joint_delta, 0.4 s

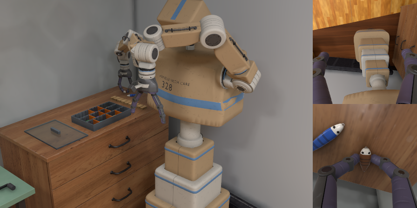R joints 79 132 -142 48 -41 44 94, -268 -695 20, -1 0 -100, 32 -95 0, 16, tips 0 -16 146, 0 17 148. L joints 142 -5 -125 77 -63 58 -100, 401 81 294, 0 0 -100, 0 -100 0, 126, tips 0 75 146, 0 -74 147. Torso joints 464. Base. Camera 1351 921 856, -71 -59 -38, -64 77 0

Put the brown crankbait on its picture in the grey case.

R402542618600456476521485t500505498i500493498 B500500500
